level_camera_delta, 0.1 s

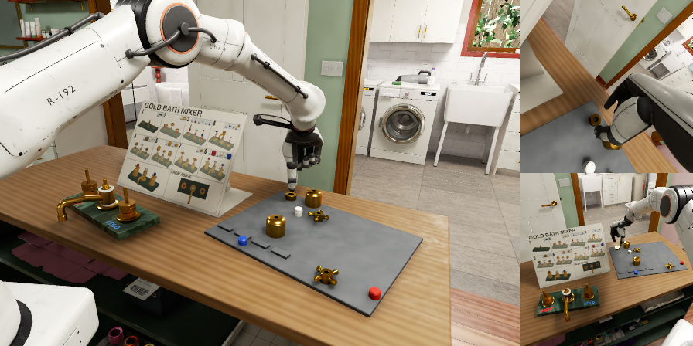R 108 390 950, 0 100 -1, 16 1 99, 29, tips 21 31 177, 21 102 178, 9 62 105, -14 57 94, -30 56 84. Base. Camera 464, 1 36 93, 100 -2 0

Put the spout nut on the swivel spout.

R500519502502501499499t500500500i500500500m500500500r500500500l500500500 B500500500
